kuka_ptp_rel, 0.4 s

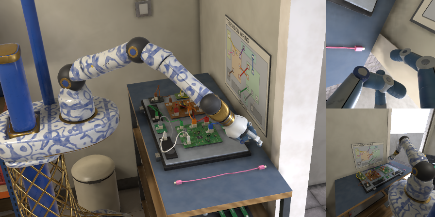R joints 31 59 -14 67 67 37 -80, 683 -377 100, 66 -2 -76, 75 -9 65, 38, tips 0 28 102, 23 13 146, -22 13 147. Torso joints 591. Base. Camera 104 -1693 1053, 16 86 -49, 97 -22 -6

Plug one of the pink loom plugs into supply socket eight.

PTP_REL {A1 4.22, A2 7.33, A3 2.41, A4 -7.86, A5 1.02, A6 0.33, A7 -6.00}
